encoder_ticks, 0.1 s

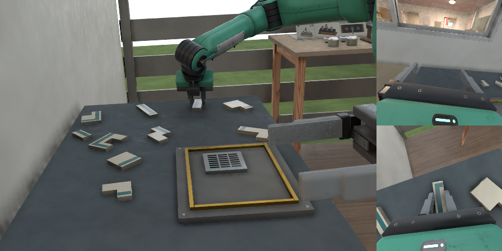R joints 76 55 -92 100 -122 106 141, 562 -434 22, -5 -57 -82, -100 9 0, 28. L joints -13 29 43 142 -133 54 -1, 460 474 256, 100 4 -7, 4 -100 -7, 110. Torso joints 592. Base. Camera 539 797 414, 4 -93 -36, -100 -3 -5
2910,2671,1006,3189,658,3255,3652,28,1895,2379,2541,3667,533,2666,2038,110,592,0,0,2048

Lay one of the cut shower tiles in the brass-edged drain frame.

2916,2674,1011,3195,663,3264,3649,17,1895,2379,2541,3667,533,2665,2038,110,592,0,0,2048
